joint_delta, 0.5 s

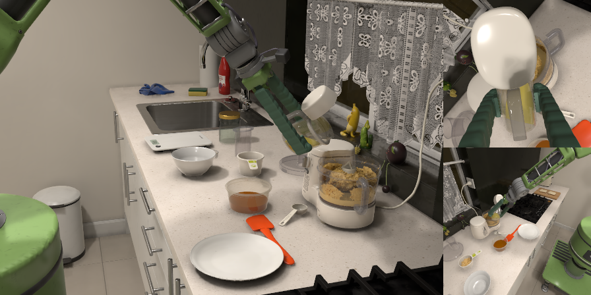R joints 65 37 95 -48 18 -73, 337 -737 217, 4 -62 -78, -76 49 -42, 57. Torso joints 95. Camera -768 -214 580, 91 -26 -31, -28 -96 0

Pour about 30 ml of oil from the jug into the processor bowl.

R534513459749498255488
